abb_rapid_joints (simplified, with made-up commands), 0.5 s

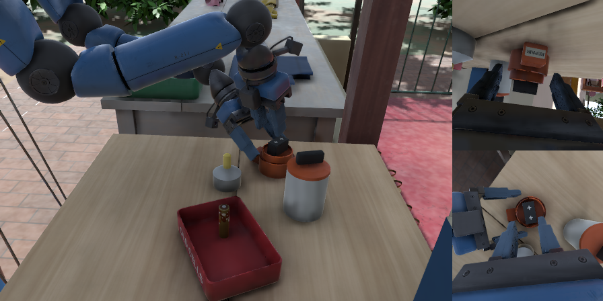R joints -3 27 81 11 -91 146, 652 -139 116, 28 21 -94, 63 -78 1, 37. L joints -21 25 57 42 -40 -54, 657 -104 47, 49 -65 -58, 79 61 -1, 84. Torso joints 788. Base. Camera 466 -805 457, 12 85 -51, 99 -14 1
T_ROB_R: MoveAbsJ [-3.2,26.9,81.1,11.5,-90.7,146.1], v10, fine, tool0;
T_ROB_R: g_MoveTo 36.5;
T_ROB_L: MoveAbsJ [-20.6,25.4,56.6,42.4,-40.2,-54.4], v10, fine, tool0;
T_ROB_L: g_MoveTo 83.6;
Set_torso [788.1];
Set_base [0.0,0.0,0.0];

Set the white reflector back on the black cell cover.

T_ROB_R: MoveAbsJ [0.1,13.5,101.5,12.2,-98.6,145.7], v200, fine, tool0;
T_ROB_L: MoveAbsJ [-20.9,24.8,58.1,30.0,-45.9,-44.4], v100, fine, tool0;
Set_base [-0.2,0.1,0.0];
